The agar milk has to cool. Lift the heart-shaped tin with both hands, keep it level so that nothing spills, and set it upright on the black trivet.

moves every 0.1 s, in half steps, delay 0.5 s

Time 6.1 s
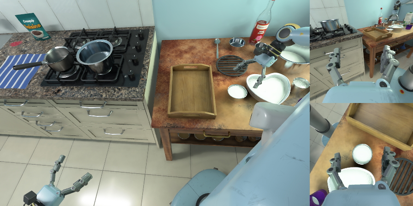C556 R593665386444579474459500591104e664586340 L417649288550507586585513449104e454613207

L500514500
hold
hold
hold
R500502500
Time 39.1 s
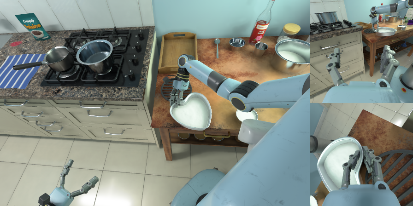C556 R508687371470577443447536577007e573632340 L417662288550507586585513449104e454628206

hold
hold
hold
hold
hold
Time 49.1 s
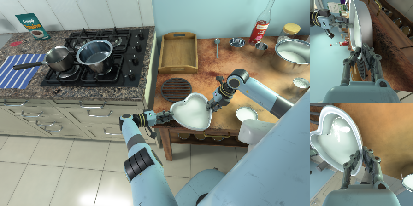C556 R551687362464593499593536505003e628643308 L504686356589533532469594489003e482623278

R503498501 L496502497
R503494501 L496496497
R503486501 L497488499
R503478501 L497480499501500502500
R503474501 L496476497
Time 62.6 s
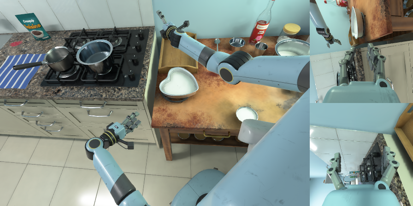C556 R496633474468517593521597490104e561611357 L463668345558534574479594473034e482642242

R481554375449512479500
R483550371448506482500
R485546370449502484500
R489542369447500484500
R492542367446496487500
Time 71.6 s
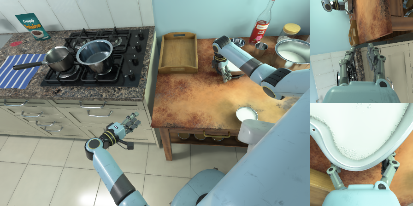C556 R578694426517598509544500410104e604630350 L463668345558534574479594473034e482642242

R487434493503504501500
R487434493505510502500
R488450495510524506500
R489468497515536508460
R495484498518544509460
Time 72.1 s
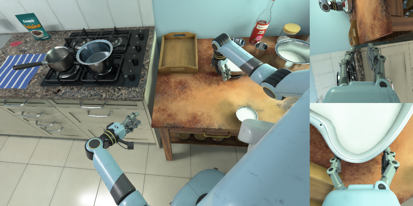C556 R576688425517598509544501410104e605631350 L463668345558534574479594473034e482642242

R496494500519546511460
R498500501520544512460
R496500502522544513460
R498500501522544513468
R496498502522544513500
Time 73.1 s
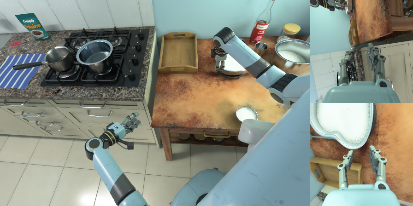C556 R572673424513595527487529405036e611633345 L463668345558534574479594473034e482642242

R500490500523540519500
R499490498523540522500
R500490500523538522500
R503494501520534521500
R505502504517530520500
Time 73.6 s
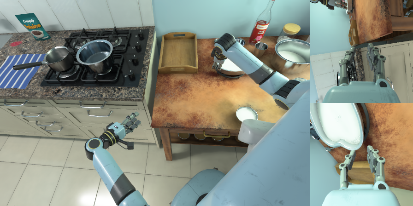C556 R572672424512590541449541425034e614636340 L463668345558534574479594473034e482642242

R506514508512522514500
R506520508508512507500
R505514504504504503500 L500500500
hold
R502500499
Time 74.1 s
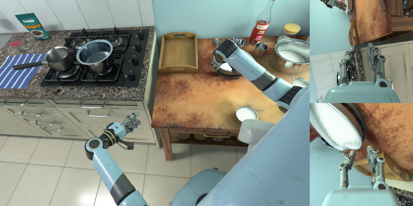C556 R572670424512583554419540456034e616638334 L463668345558534574479594473034e482642242

R502500499500500500500
hold
R504510503
R505520506
R509528509
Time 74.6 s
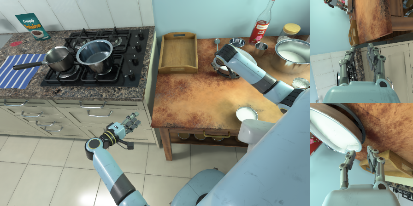C556 R573673426512581558412536468034e617639333 L463668345558534574479594473034e482642242

R509530509
R509528509
R508524507
R506514504
hold
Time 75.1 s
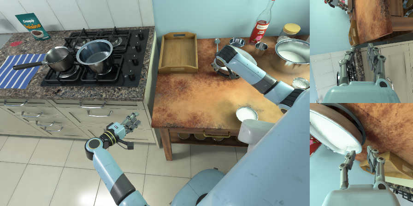C556 R573676426512581558412536468034e617639332 L463668345558534574479594473034e482642242

hold
R500498500500500500486
R500500500
hold
hold
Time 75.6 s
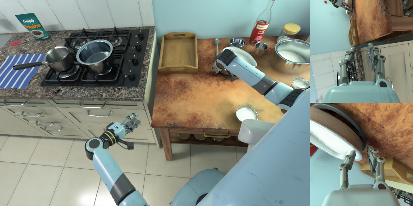C556 R575682429512581558412536468034e617639332 L463668345558534574479594473034e482642242

R500498500500500500493
hold
hold
hold
hold
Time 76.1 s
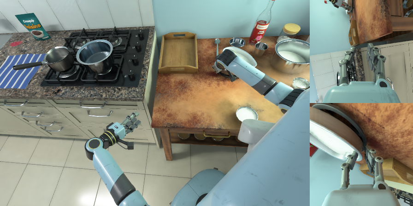C556 R576683429512581558412536468020e617639332 L463668345558534574479594473034e482642242

hold
R500500500500500500496
hold
hold
hold
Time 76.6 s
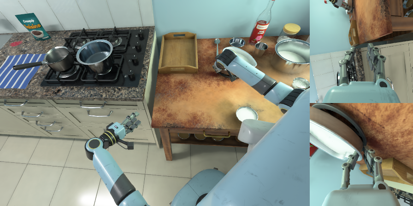C556 R576682429512581558412536468013e617639333 L463668345558534574479594473034e482642242

hold
hold
R499500498500500500492
hold
hold
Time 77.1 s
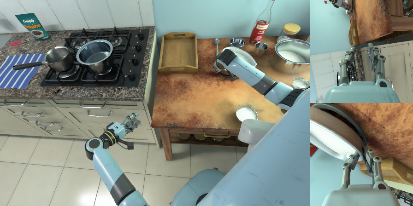C556 R576682429512581558412536468007e617639333 L463668345558534574479594473034e482642242

hold
hold
hold
hold
R500498500
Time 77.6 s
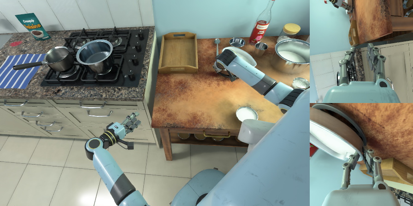C556 R576682429513581558412536468006e617639332 L463668345558534574479594473034e482642242

R496498500
R491498500
R487498497
R485498497
R482498496
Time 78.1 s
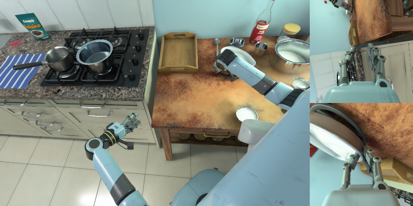C556 R575683429512581558412536468005e617639332 L463668345558534574479594473034e482642242

R483498497
R485498497
R487498497
R490498498
R493498499
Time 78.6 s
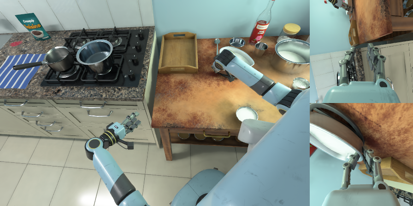C556 R573682428512581558412536468005e615640332 L463668345558534574479594473034e482642242

hold
hold
hold
hold
hold
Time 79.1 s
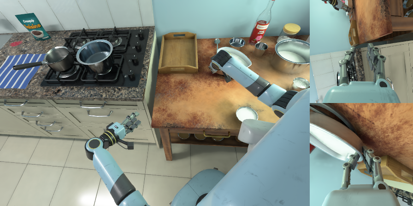C556 R570682428512581558412536468005e611641332 L463668345558534574479594473034e482642242

hold
R501498497
hold
hold
hold
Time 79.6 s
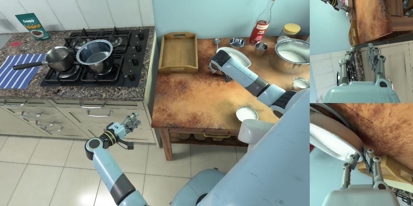C556 R569682428512581558412535468005e611641332 L463668345558534574479594473034e482642242

hold
hold
hold
R502498499502500499510
R502498499502500499507
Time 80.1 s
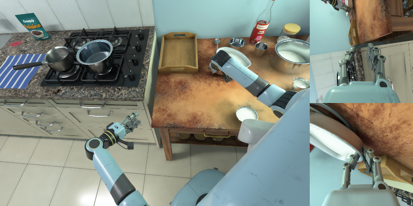C556 R569682428512581558412536468005e611641332 L463668345558534574479594473034e482642242

hold
hold
R500498500500500500509
hold
hold
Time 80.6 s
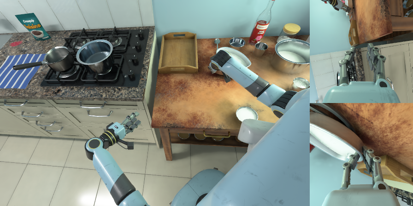C556 R569682428512581558412536468008e611641332 L463668345558534574479594473034e482642242

hold
R499500498500500500508
hold
hold
R498490496
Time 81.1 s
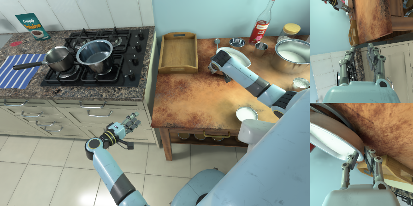C556 R569682428512580558412536468020e611641331 L463668345558534574479594473034e482642242

R493476490
R490460485
R488454481499500498510
R485454483496506505500
R478456489493514513500
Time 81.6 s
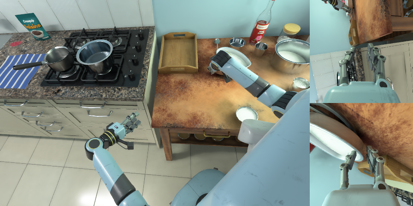C556 R569682428512580558412536468030e611641331 L463668345558534574479594473034e482642242

R480466497488524520500
R481482503482534527500
R487492505477540530500
R489496505477540530500
R493498504476538528500
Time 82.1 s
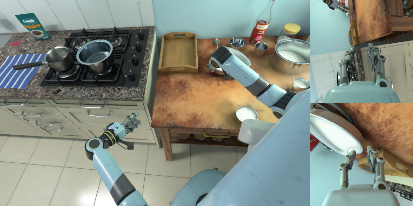C556 R566673424512581557411535469037e610641331 L463668345558534574479594473034e482642242

R494500501474540529500
R491500500474540529500
R488502499474540529500
R486502498476540528500
R484500499476540528500
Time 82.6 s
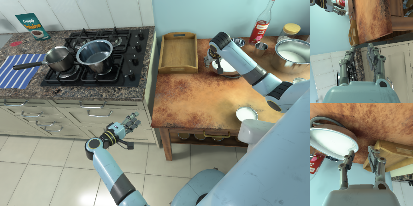C556 R562668424506591541401510493040e607637341 L463668345558534574479594473034e482642242

R479500499476540528500
R476500501479540529500
R471502501479540529500
R468502503479540529500
R465500507479542529500
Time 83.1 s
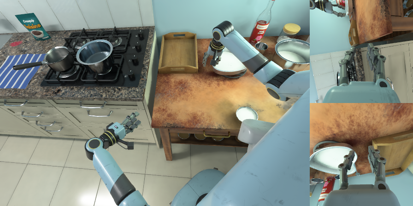C556 R559669424493598519405487530040e608631350 L463668345558534574479594473034e482642242

R466498508479542529500
R464498509478542527500
R463500512478542527500
R463500515478540527500
R463500516478540527500
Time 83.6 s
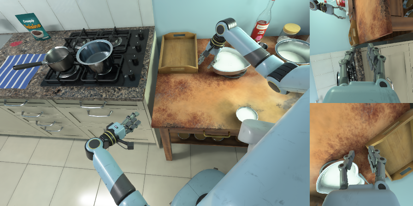C556 R552670425472596505428475565040e609627354 L463668345558534574479594473034e482642242

R463502519478542527500
R462504522477542525500
R464506521478538523500
R467510519481534521500
R474514515486526516500
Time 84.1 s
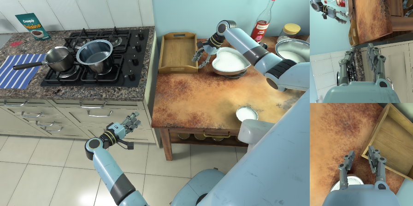C556 R543670428450586501464478591040e608625356 L463668345558534574479594473034e482642242

R479518511491518509500
R486516507496510505500
hold
R500500500
hold
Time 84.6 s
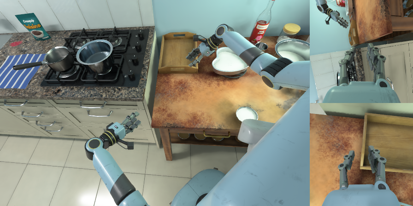C556 R533671433433574505501495600040e604624357 L463668345558534574479594473034e482642242

hold
R497506499
R493516499
R491524500
R489526501
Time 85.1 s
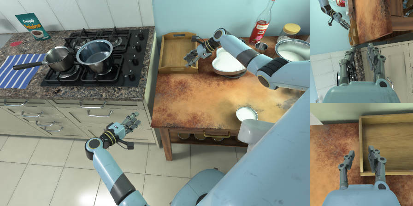C556 R530674435430571507510500600040e601624358 L463668345558534574479594473034e482642242

R489528501500502500500
R488530499
R489528501
R489526501
R491518500
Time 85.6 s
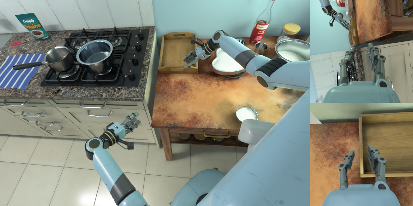C556 R529677435430571507510500600040e599624358 L463668345558534574479594473034e482642242

hold
hold
R502498499500500500480
hold
hold
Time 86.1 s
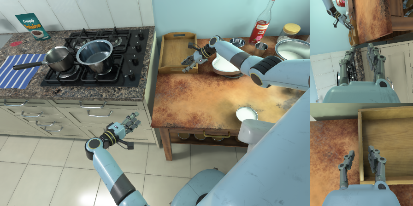C556 R525685435430571507510500599040e593622359 L463668345558534574479594473034e482642242

hold
R502498499500500500490
hold
R500500500
R500500500500500500494
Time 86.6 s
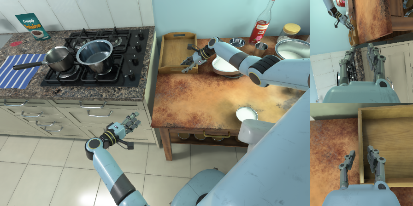C556 R525686435430571507510500599031e592622360 L463668345558534574479594473034e482642242

R500500500500500500494
R500500500500500500494
hold
hold
hold
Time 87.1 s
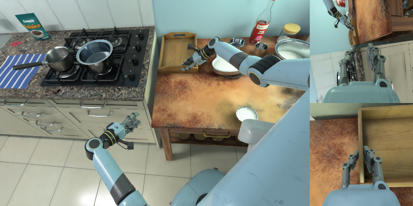C556 R525686435430571507510500599011e592622360 L463668345558534574479594473034e482642242

R501500497
R502500490
R503500476
R504500460
R506500445
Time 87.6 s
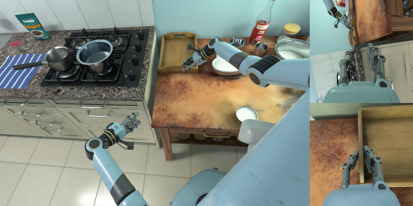C556 R525686435430571507510500599011e592622360 L463668345558534574479594473034e482642242

R509500430
R512500418
R512500409
R511500407
R511502407
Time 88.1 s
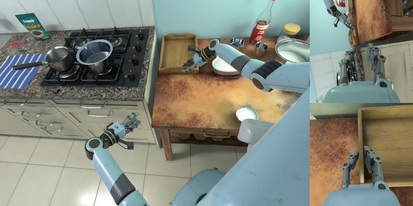C556 R526686432430571508511499599011e596626355 L463668345558534574479594473034e482642242

R509502408
R511502407
R512502404
R510502405
R511502407
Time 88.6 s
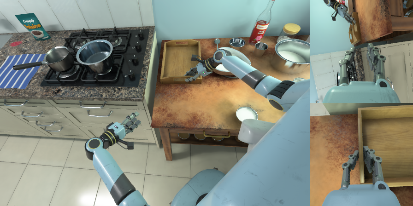C556 R528686412430571509511499599011e610637339 L463668345558534574479594473034e482642242

R511502407498498501500
R511502407
R510502410
R510502414
R509502426
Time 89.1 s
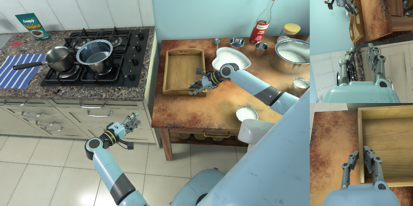C556 R531686388430571509511499599011e622642322 L463668345558534574479594473034e482642242

R507502440
R505502457
R502502470
R503502483
hold
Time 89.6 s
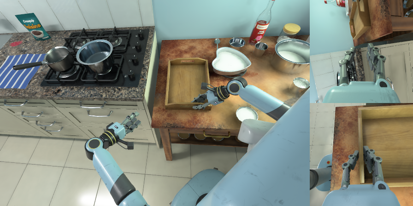C556 R534686366430571508511499599011e629643303 L463668345558534574479594473034e482642242

hold
R500502500500500500512
hold
hold
hold
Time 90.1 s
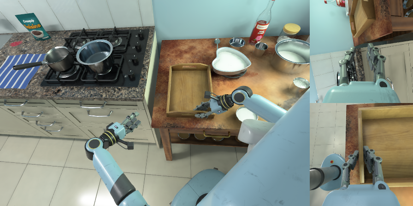C556 R535686356430570508511499599011e631642294 L463668345558534574479594473034e482642242

R501498502500500500512
hold
hold
hold
hold
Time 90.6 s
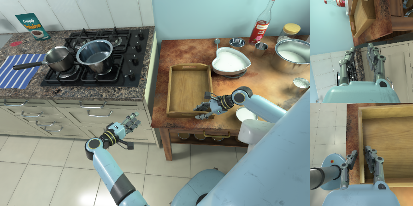C556 R535686355430571508511499599023e631642294 L463668345558534574479594473034e482642242

R504492498
R508478498
R515462499
R520452499500500500540
R528450497501494497540
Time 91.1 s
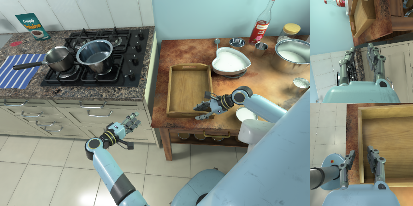C556 R535686356430571508511500599035e631642294 L463668345558534574479594473034e482642242

R539454498504484495540
R551464499510474493540
R560478498512464492540
R563486497512458492533
R563492497510454493500
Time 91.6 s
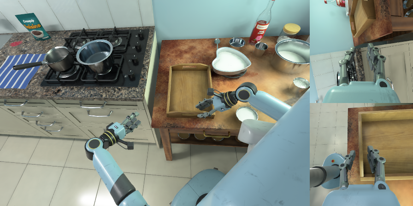C556 R538679355430571508511499599036e637640296 L463668345558534574479594473034e482642242

R565496496506454495500
R572500495503454496500
R580502495498456496500
R589506497495456496500
R594508499493458495500
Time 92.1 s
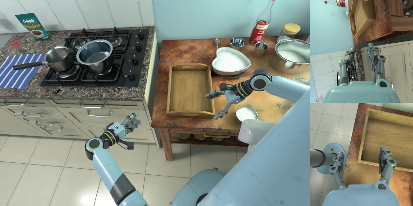C556 R551671354434575497485491599099e657625314 L463668345558534574479594473034e482642242

R599512501492458493500
R593516497494462492500
R580518493494468492500
R558520490495476491500
R533524490497484495500
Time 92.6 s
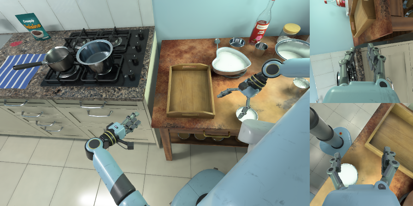C556 R571671353443578473447491584104e670597335 L463668345558534574479594473034e482642242

R513522491498492496500
hold
hold
hold
hold
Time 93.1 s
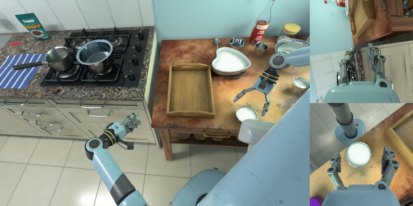C556 R592676352460579454423498564104e670584343 L463668345558534574479594473034e482642242

R499502498
R498512496
R495522494
R494530492
R492532493
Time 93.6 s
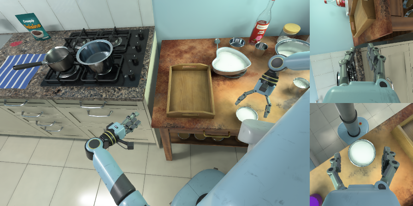C556 R594679351462579452421500561104e670591339 L463668345558534574479594473034e482642242

R491532491
R491532491500500500500
R494530492
R494526492
R495516496
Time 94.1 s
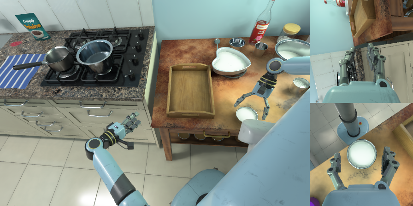C556 R593683350462579452421500561104e669600333 L463668345558534574479594473034e482642242

hold
hold
R500498500500500500490
hold
hold
